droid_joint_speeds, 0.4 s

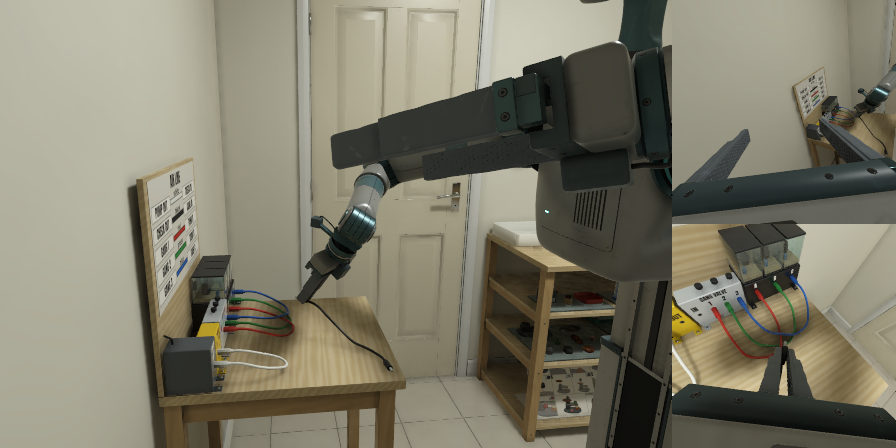R joints 67 58 -96 125 -149 93 116, 553 -392 943, 44 -41 -80, -67 -74 1, 11. L joints 28 43 26 136 -90 84 -7, 513 299 1349, 69 -68 -23, -72 -68 -16, 128. Torso joints 830. Base. Camera 613 656 1380, -13 -96 -23, -99 13 0

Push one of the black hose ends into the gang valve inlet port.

[0.14, -0.13, -0.07, -0.52, 0.05, -1.07, -1.14, 1.00, 0.00, 0.00, 0.00, 0.00, 0.00, 0.00, 0.00, 0.00, 0.000, 0.000, 0.000, 0.000]
